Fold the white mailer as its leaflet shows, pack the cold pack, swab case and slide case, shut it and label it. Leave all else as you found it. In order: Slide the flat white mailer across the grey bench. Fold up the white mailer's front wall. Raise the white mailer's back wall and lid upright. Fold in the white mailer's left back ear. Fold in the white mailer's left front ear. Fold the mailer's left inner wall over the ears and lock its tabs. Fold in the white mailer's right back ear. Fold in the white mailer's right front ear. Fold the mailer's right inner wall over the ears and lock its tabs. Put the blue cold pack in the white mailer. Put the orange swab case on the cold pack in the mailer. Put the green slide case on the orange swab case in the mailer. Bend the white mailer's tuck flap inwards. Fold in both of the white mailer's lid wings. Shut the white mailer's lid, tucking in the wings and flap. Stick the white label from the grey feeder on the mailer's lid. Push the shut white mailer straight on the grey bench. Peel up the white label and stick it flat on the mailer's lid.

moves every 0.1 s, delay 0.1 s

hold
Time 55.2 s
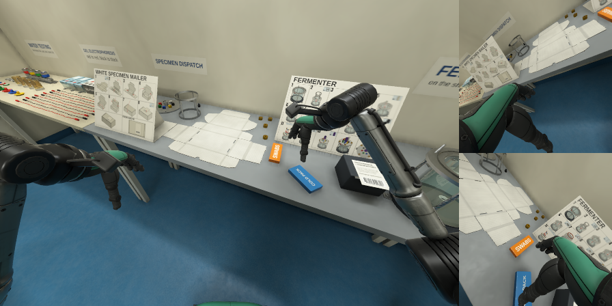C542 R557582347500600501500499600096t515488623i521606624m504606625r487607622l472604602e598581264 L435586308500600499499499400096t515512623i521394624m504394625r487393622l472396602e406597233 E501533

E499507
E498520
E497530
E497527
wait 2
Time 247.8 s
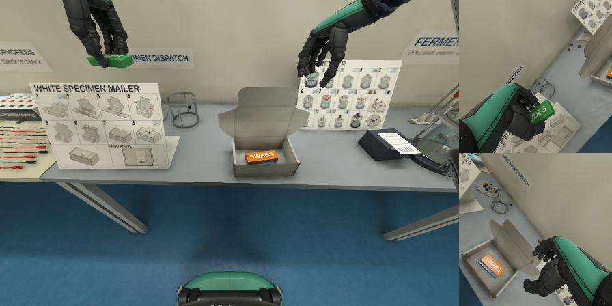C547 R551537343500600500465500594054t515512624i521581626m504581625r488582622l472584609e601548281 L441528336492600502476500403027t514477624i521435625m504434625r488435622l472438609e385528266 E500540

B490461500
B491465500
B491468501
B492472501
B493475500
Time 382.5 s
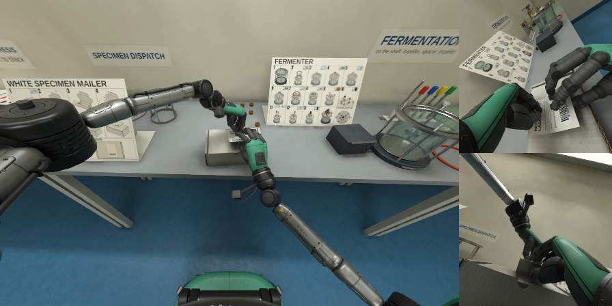C547 R510595349459529586505406534016t516540625i523570628m505571624r487574622l473576610e582604234 L508602367507600503409508459000t515454623i522447625m504452624r487449622l473447609e429543294 E500540

L499497497
L499494493
L500493489
L501495487
L501497488
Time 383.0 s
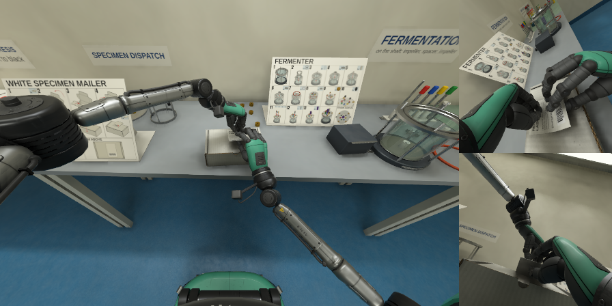C547 R510594349459529586505406534016t516540624i523570628m505571624r487574622l473576610e582604233 L508600363507600503409507459000t515454623i522447626m504451625r487449622l473447609e426541293 E500540

L500501493
L500505498
L500505499t501493498i499506498m500501499
Lt500501500i499502499m500499500
hold
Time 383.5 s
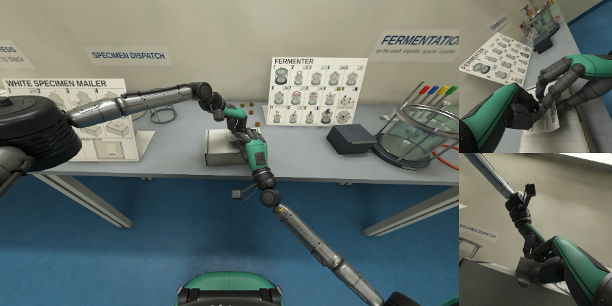C548 R510595349459529586505406535017t516539625i523570628m505571624r487574622l473576610e582604233 L508601360507600503409507459000t515454623i522447626m504451625r487449622l473447609e424541292 E500540

Li500502499
hold
hold
L500502500
L500503500m500501500
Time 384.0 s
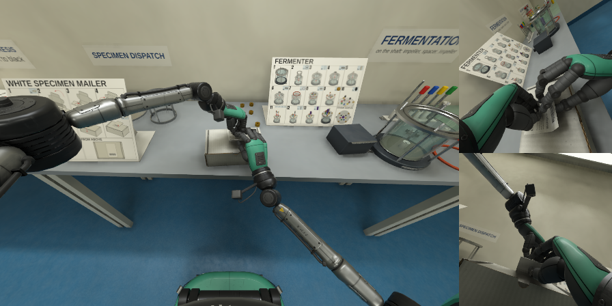C547 R510595349459529586505406534017t516539625i523570628m505571624r487574622l473576610e582604233 L508601360507600503409507459000t515456623i522446626m504450625r487449622l473447609e424541292 E500540

L500504500
L500504500
Lt500497499i499503499
Rt501503499 L500504500t501491497i499506498m501502499
Lt501489496i499507497m501503498
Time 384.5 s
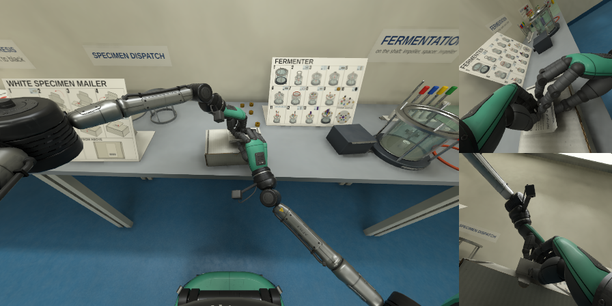C547 R510595349459529586505406534018t515538625i523570628m505571624r487574622l473576610e582604234 L508602360507600503409508459000t515456623i522447625m504451625r487449622l473447609e424541292 E500540

Ri499503500m500501500 L500504500t502489496i499508497
Rm500502500 Lm500502499
Ri498503500 L499504499
Ri499503500m499501501
Ri499503500 L500505500
